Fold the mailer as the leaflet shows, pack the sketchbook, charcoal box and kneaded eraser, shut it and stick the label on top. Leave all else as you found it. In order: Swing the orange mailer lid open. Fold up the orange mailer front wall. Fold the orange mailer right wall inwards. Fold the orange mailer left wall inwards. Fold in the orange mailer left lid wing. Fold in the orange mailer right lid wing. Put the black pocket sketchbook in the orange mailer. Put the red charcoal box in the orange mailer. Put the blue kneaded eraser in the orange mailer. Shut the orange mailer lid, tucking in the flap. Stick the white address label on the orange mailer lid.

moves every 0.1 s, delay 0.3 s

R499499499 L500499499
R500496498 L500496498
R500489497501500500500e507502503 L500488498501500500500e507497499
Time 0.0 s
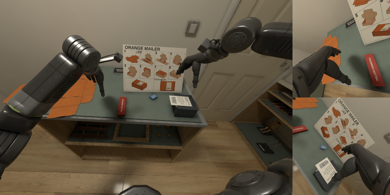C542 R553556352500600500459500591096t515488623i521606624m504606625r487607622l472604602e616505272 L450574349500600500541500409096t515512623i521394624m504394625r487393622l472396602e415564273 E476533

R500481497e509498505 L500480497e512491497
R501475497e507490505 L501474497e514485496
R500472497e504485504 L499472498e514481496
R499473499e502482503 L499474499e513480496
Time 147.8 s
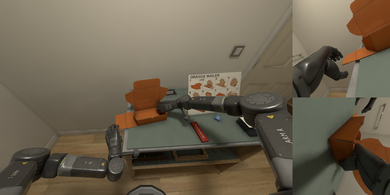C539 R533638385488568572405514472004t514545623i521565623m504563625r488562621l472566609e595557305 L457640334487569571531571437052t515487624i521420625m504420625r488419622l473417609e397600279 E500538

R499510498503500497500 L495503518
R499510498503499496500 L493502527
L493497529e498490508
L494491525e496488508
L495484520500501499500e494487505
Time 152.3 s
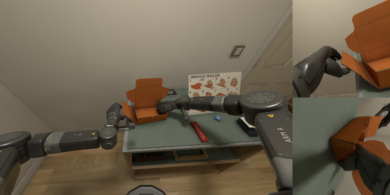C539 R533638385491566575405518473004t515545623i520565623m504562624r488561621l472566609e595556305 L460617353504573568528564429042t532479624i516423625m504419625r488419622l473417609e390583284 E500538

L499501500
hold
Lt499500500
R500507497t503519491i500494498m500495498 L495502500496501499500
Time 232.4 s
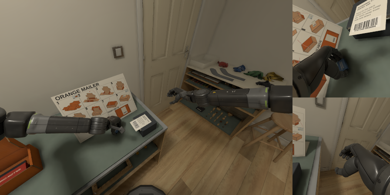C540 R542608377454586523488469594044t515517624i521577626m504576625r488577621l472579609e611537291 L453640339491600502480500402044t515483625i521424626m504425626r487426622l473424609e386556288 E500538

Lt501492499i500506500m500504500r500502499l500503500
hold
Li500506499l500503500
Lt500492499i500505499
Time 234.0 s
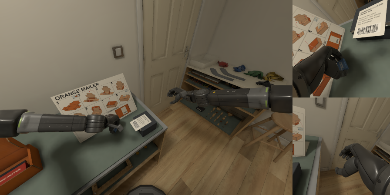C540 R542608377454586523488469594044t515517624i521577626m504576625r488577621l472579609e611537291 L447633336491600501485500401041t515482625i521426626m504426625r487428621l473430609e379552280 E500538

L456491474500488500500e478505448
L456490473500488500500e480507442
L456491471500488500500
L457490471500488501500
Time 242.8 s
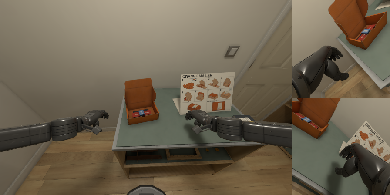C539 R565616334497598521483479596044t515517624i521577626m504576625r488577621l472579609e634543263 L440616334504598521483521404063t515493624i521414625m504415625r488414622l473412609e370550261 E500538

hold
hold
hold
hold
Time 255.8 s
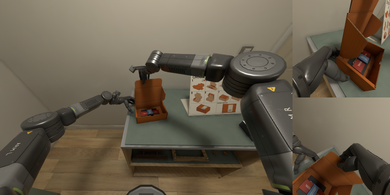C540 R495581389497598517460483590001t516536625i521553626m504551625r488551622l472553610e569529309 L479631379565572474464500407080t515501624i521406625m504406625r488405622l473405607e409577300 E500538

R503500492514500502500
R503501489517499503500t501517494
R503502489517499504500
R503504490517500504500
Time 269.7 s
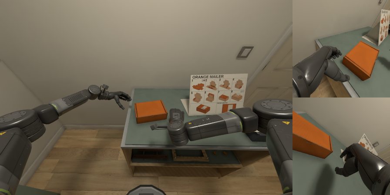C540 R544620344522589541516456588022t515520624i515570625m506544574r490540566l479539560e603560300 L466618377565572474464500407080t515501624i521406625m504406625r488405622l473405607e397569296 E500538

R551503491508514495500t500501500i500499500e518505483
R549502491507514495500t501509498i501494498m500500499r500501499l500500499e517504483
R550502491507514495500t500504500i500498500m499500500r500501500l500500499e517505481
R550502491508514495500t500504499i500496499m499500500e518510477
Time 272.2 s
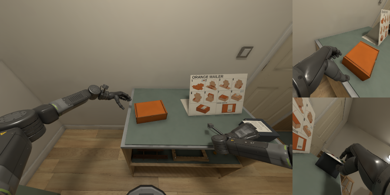C540 R646625329582550527547413516013t515527624i516566625m506544575r490541566l479539560e630570266 L465618377565572474464500407080t515501624i521406625m504406625r488405622l473405607e397569296 E500538

hold
R507499502
R514499505
R517498505e501495500
R516498504
R509498503
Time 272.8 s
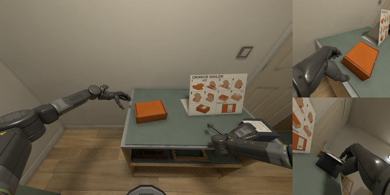C540 R649625330582550527547413516013t515527624i516566625m506544575r490541566l479539560e630570265 L466618377565572474464500407080t515501624i521406625m504406625r488405622l473405607e397569296 E500538

hold
hold
hold
Rt500505500i500496500
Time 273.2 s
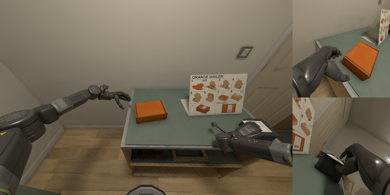C540 R654625331582550527547413515013t515527624i516566625m506544575r490541566l479539560e630568265 L465618377565572474464500407080t515501624i521406625m504406625r488405622l473405607e397569296 E500538

hold
R500499499i500496500
Rt500504500i500496500
Rt500504500i500496500
R499498499t500504500i500496500
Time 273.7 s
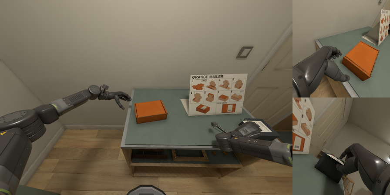C540 R654625331582550527547413516007t515531624i516563625m506544575r490541566l479539560e630568265 L466618377565572474464500407080t515501624i521406625m504406625r488405622l473405607e397569296 E500538

Rt500504500i501496500
Rt500504500i501496500
Rt499504500i500496500
Rt500504500i500496500
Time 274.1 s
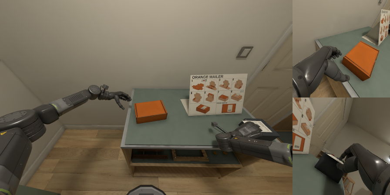C540 R654625331582550527547413516000t515536624i516558625m506544575r490541566l479539560e630568265 L466618377565572474464500407080t515501624i521406625m504406625r488405622l473405607e397569296 E500538

Rt500504500i500495500
Rt501503499i501497499m500500499l500500499
Rt501507497i501493497m500500497r500500498l500500498
Rt501511495i502489495r500500497l501500497
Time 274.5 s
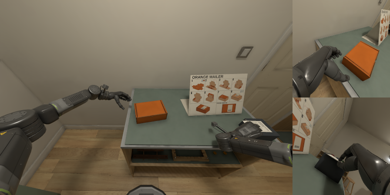C540 R654625331582550527547413516000t515539625i516555626m506544575r490541566l479539560e630568265 L466618377565572474464500407080t515501624i521406625m504406625r488405622l473405607e397569296 E500538

Rm500500497
Ri502488496m500500497r500500497l501501497
Rt501510497i502489496m500500497r500500497
Rt501509497m500500497l500500498
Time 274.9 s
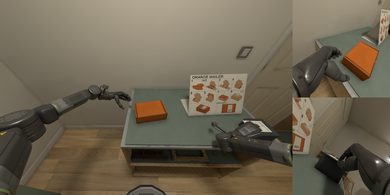C540 R654625331582550527547413515000t515541624i516554625m506544572r490541564l479539558e630568265 L465618377565572474464500407080t515501624i521406625m504406625r488405622l473405607e397569296 E500538

Rm500500497r500500497l500500498
Rm500500497l500500498
Rm500500497r500501497l500501498
hold
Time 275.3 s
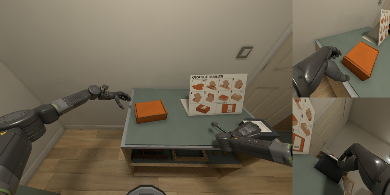C540 R654625331582550527547413515000t515541624i517554625m506544568r490541561l479540555e630568265 L466618377565572474464500407080t515501624i521406625m504406625r488405622l473405607e397569296 E500538

Rm500501497r499501498l500501498
hold
hold
Rr500501499l500501499
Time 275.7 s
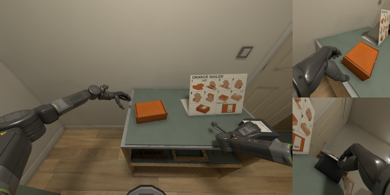C540 R654625331582550527547413515000t515541624i517554625m506544565r490541558l479541552e630568265 L466618377565572474464500407080t515501624i521406625m504406625r488405622l473405607e397569296 E500538

R499497499
R498495499
R498491499
R498488499
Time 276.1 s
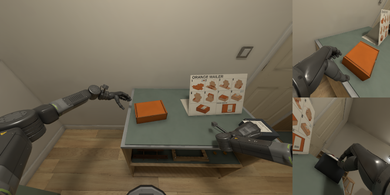C540 R654625331582550527547413516000t515541624i517554625m506545563r490542556l478542551e630568265 L466618377565572474464500407080t515501624i521406625m504406625r488405622l473405607e397569296 E500538

R498485499
R498481499
R501476499t501505499i501493498r500501500
R504471499t501502500i500496499m500500501r500500501l500499501
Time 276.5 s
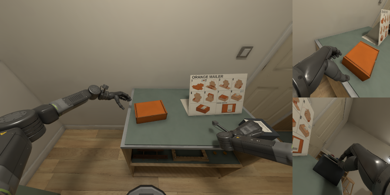C540 R654622331582550527547413516000t515542623i517553625m506545563r490542556l478542551e631567264 L465618377564572474464500407080t515501624i521406625m504406625r488405622l473405607e397569296 E500538

R504465499m500499502r500500502l501499502
R504458499m500499503r500499502
R503464499l501499502
R501482499
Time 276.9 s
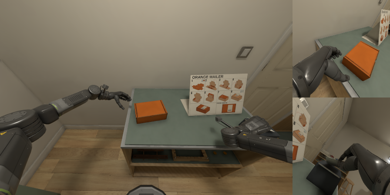C540 R655609331582550527548413516000t515541624i516553625m506545564r490542557l478541552e634562258 L465618377565572474464500407080t515501624i521406625m504406625r488405622l473405607e397569296 E500538

R499495499
hold
hold
R479499504500493500500 L510495500503501506500t500494500i500507500m500506500r500506500l500505502
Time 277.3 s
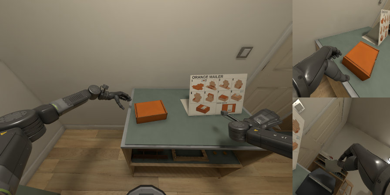C539 R656600331582550527548413516000t515541624i516553625m506544566r490542558l479540553e636559253 L465618377565572475464500407080t515501624i521406625m504406625r488405622l473405607e397569296 E500538

R459500508500485501500e499499504 L520491502506502513500t500489500i500513500m500511500r500511500l500510502
R451500510501482501500e499499505 L524488503508503515500t500488500i500513500m500512500r500512500l500511502
R451500510501482501500m500500501r500500501e498501507 L524489502508503515500t500489500i500513500m500512500r500512500l500511500
R451501510500482501500t502504498e497501509 L524489502508503515500t500490500i500512500m500512500r500512500l500512500
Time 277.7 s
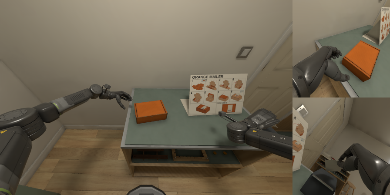C540 R650600333580550533546414519000t515541624i516553625m506544566r490542558l479540553e636559253 L469617378560576476463500407073t515497624i521410625m504409625r488409622l473408608e398568297 E500538

R451500510500482500500 L524490503507503516500t500490500i500512500m500512500r500512500l500511500
R452500510501482500500 L523490503507503516500t500491500i500507500m500511500r500511500l500510500
R452501510501482501500t501503499 L523490502507503515500t500490500i500504500m500505500r500505500l500505500
R452500511501482501500 L524490502508503515500t500501500i500501500m500501500r500504500l500503500
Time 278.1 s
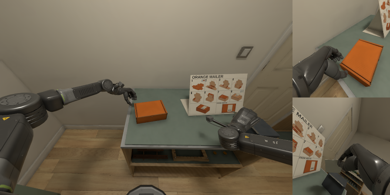C539 R626601339566551556540414532000t515541624i516553625m506544567r490542559l479540554e634560258 L480613380536592484458501409039t515482624i521429625m504427625r488427622l473426609e406553304 E500538

R452500511500482501500e493503516 L524490502508503515500t500496499i500504500m500502500e534473508
R453500511500482501500t501504499i501496498e492501517 L523490502507503515500t500498500i500501500e536474508
R452499511501482501500e492502517 L521491503507503514500t500496500m500501500
R452500511501482501500e492503516 L513494502505502509500t501490498i500504499m500503499
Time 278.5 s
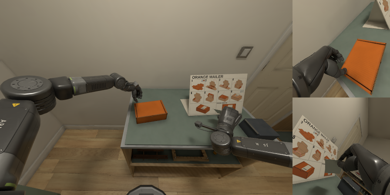C540 R607601344550551570532414540000t515541624i516553625m506544567r490542559l479540554e633561261 L488611381517598492454501411029t515476625i521433625m504432625r488433622l473431609e415544308 E500538

R452500511500482501500e490503517 Lt500498500i500501500m500501500
R452499512500482500500e491502516
R452499512501482500500e490502517 Li500498501
R452500512501482501500e489501518 Lm500499500
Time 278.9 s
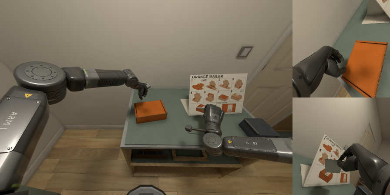C540 R585602350529551581522414546000t515541624i517553625m506544567r490542559l479540554e629562269 L495608383500600500451500413018t516469623i521436625m504435625r488434622l473432609e428536310 E500538

R453500512500482501500t501504499i501494498m500500499r500500499e488500518 Lt500501500
R453500512500482501500t501503499i500495498e487501518
R454500511501482501500e486501518
R453500512501482501500t501505499i501494498e484499520
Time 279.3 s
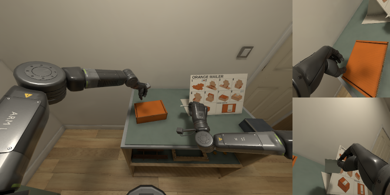C540 R564602356506551586509414550000t515541624i517553625m506544567r490542559l479540554e625563277 L495608383500600500451500413021t515471624i521435626m504435625r488434622l473432609e428535310 E500538

R452500513500482501500t501506498i501493498m500500499l500501499e483499520
R452500513500482501500t501507498i501492497m500501498r499501498e481500520
R452500512501482501500t502508497i502491496m500501498l500501498e480500520
R453500512501482500500t502509497i502490496e479500519
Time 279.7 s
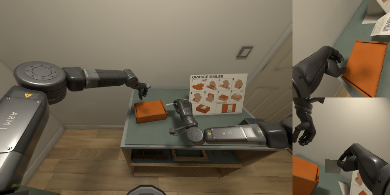C540 R540603362480550584495414550000t515541624i517553625m506544566r490542559l479541553e616563287 L495608383500600500451500413022t515472624i521435626m504434625r488434622l473432609e428535310 E500538

R456500512500483500500m500500499r500501499e479500518
R472499507500490501500m500500499r500501499e487500511
hold
R500498499t501507498i501492497
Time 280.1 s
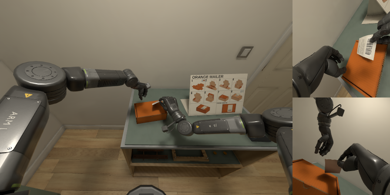C540 R521604367460549578484413547000t516542624i517552625m506545564r490542557l478541551e610563294 L495608383500600500451500413022t515472624i521435626m504434625r488434622l473432609e428535310 E500538

R501499499500500500500t501504499i500495498
R500499499t501502499i500496499m500499501r500499501l500500501
Rt501503499m500499502r500499502l501499502
Rm500499503
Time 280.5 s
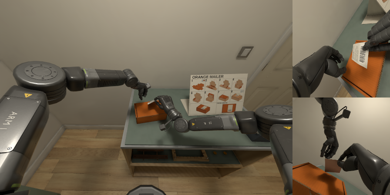C540 R517604368456549575482413546000t516542624i517552625m506545563r490543556l478542551e606563297 L495608383500600500451500413022t515472624i521435626m504434625r488434622l473432609e428535310 E500538

hold
L499500499
hold
hold
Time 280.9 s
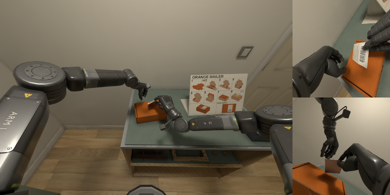C540 R517604368456549575482413546000t515541624i517552625m506544566r490542558l479541553e606563296 L495608383500600500451500413022t515472624i521435626m504434625r488434622l473432609e428535310 E500538

hold
R500508499 L510506499
R500518498 L520513499e516516506
R502525495 L525516499e519520507
R504526492 L525515500
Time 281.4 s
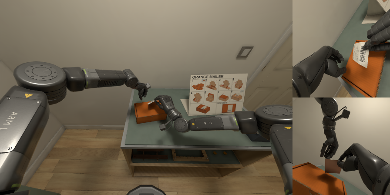C540 R517604368456549575482413546000t515541624i517552625m506544566r490542558l479541553e606564297 L495608383500600500451500413022t515472624i521435626m504434625r488434622l473432609e430536310 E500538

R504526490m500500501r500499501l500500501e498514498 L524515500
R504524491e497512499 L523513500
R502514494 L514509499
R500504498
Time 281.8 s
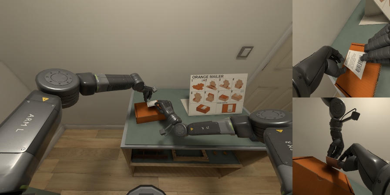C540 R518615366456549575482413547000t515541624i517552625m506544566r490542558l479541553e605571296 L506616383500600500451500413022t515472624i521435626m504434625r488434622l473432609e439543312 E500538

hold
hold
R499498499
hold
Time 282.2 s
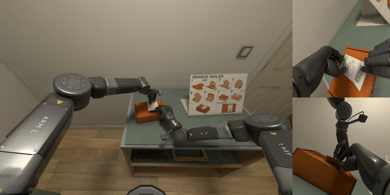C540 R519621364456549575482413546000t515541624i517552625m506544567r490541559l478540554e604573296 L511619383500600500451500413022t515472624i521435626m504434625r488434622l473432609e442545313 E500538

R500498499
R500498499
hold
hold
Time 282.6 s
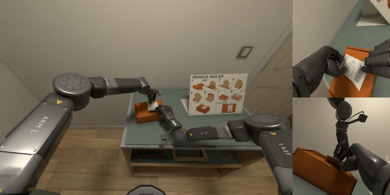C540 R519621364456549575482413546000t516541624i517552625m506544567r490541559l478540554e604573296 L511619383500600500451500413022t515472624i521435626m504434625r488434622l473432609e442545313 E500538

R500497500500496500500
R501495500500493500500e507498495
R502496500501492500500e509500493
R502499500500493500500t500505499i501495498m500500499e507501494
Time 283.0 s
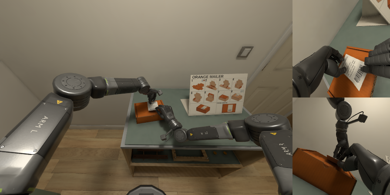C540 R519620364455549575482413546000t516541624i517552625m506544567r490541559l478540554e605572296 L511619383500600500451500413022t515472624i521435626m504434625r488434622l473432609e442545313 E500538

R502501499500495500500t500506498i501494497r500501499l501500499
R500501499t500504499i501496499
Rt500503499
hold
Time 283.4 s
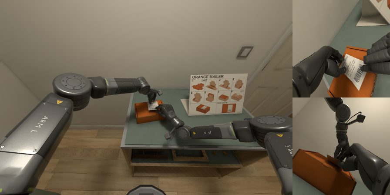C540 R519620364447549569477413544000t516541624i517552625m506544567r490541559l478540554e608572293 L511619383500600500451500413022t515472624i521435626m504434625r488434622l473432609e442545313 E500538

R499499499i500496498r500500501l500500501
hold
hold
hold
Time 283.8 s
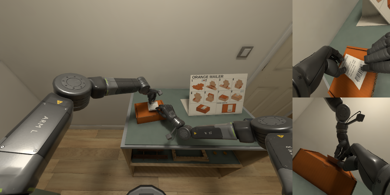C540 R520620364446549569477413544000t516541624i517553626m506544566r490542559l479540553e607573293 L511619383500600500451500413022t515472624i521435626m504434625r488434622l473432609e442545313 E500538

L503505492500499500500e499505500
L506511487e499510501
L504511490500499500500
L501507496
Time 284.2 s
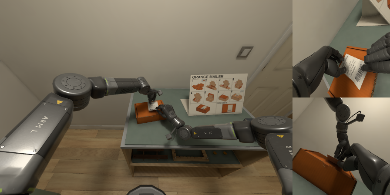C540 R520620364446549569477413544000t516541624i516553625m506544566r490542560l478541554e607573293 L511619383500600500451500413022t515472624i521435626m504434625r488434622l473432609e442545313 E500538

Rt501505499m500500501 L500506499
Rt501506498i501495498m500501500r500500499l500500499 L499507499
Rt502509497i501495498m500501499r500500498 L498507498i500498500
Rt502510496i501494498m500501498l500501498
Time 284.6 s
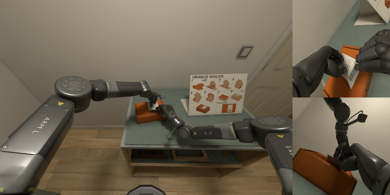C540 R520621364447549569477413544000t515540624i517552625m506544566r490542560l478541554e607573293 L513623380500600500452500412022t515472624i521435626m504434625r488434622l473432609e442548313 E500538

Rt502512496i501493498m500500497r500501498 Lt500499500
Ri501492497l500501498 Li500497501
Rt502509497i501494498m500500499l500500499 Lm500499501
Rt501503499i501498499m500500501l500500501
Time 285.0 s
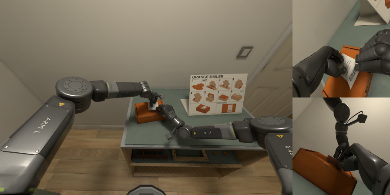C540 R520621365447549569477413544000t515540624i517552625m506545565r490542558l478541552e607573294 L513623380501600500452501412022t515472624i521436625m504435625r488434622l473432609e442549314 E500538

R499497499t500499500i500501500r500499501 Li501496501
R499496499t500498500i500502500
R499496499t500498500i499503500
Rt501499500i499503500 Li500495501
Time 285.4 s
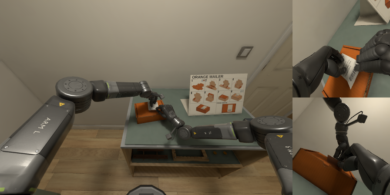C540 R520621365446549569477413544000t514539624i517552625m506545564r490543557l478541552e607573294 L513623381501600500452501412022t515472624i521436625m504435625r488434622l473432609e442549314 E500538

R500497499t501496499i499506500m500500502r500500501l500499501
R500497498t502491499i499511500m500499505r500499504 Lm500499501
R501496497t502491499i499510501m500500504r500499504l501498503 Lm500499502
R503496496t501494499i499507501m500501504r500500504l501499503
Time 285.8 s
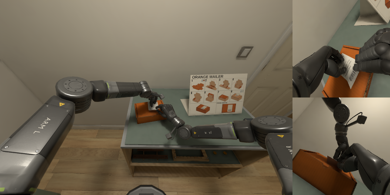C540 R520620365446549569477413543000t514535625i516555625m507545565r490542558l478541553e608572294 L513623381501600501452501412022t515472624i521436625m504435625r488434622l473432609e442549314 E500538

R505494493m500500502r500501503 Li500495502
R508492489t500501499m500500502r500500502l500500502 Lm499498502
R510490485t501504499m500500502r500500502 Lt500498500m499496502
R512488482t502506499l500500502 Li500493501
